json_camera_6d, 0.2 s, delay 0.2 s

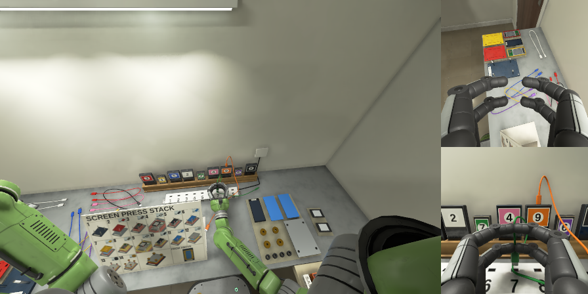R -17 203 804, -13 -74 66, 99 -10 8, 0, tips 19 -5 131, 18 5 132, -18 8 132, -18 -7 132. L -634 239 438, -64 51 58, 11 -69 72, 20, tips 18 18 131, 18 -18 130, -18 -18 130, -18 18 130. Base. Camera 805, 0 -72 -69
{"right": {"position": [-0.017, 0.203, 0.804], "rotation": [-0.005, -0.663, -0.749, 0.992, -0.099, 0.080], "gripper": 0.000, "thumb": [0.019, -0.005, 0.131], "index": [0.018, 0.005, 0.132], "middle": [-0.018, 0.008, 0.132], "ring": [-0.018, -0.007, 0.132]}, "left": {"position": [-0.634, 0.239, 0.438], "rotation": [-0.760, -0.521, -0.388, 0.105, -0.688, 0.718], "gripper": 0.020, "thumb": [0.018, 0.018, 0.131], "index": [0.018, -0.018, 0.130], "middle": [-0.018, -0.018, 0.130], "ring": [-0.018, 0.018, 0.130]}, "base": [0.000, 0.000, 0.000]}

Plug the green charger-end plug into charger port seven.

{"right": {"position": [-0.017, 0.210, 0.809], "rotation": [-0.002, -0.665, -0.747, 0.995, -0.074, 0.064], "gripper": 0.000, "thumb": [0.019, 0.019, 0.108], "index": [0.018, -0.029, 0.095], "middle": [-0.018, -0.027, 0.096], "ring": [-0.018, 0.028, 0.096]}, "left": {"position": [-0.633, 0.239, 0.438], "rotation": [-0.760, -0.521, -0.389, 0.105, -0.689, 0.717], "gripper": 0.020, "thumb": [0.018, 0.018, 0.131], "index": [0.018, -0.018, 0.131], "middle": [-0.018, -0.018, 0.131], "ring": [-0.018, 0.018, 0.131]}, "base": [0.000, 0.000, 0.000]}
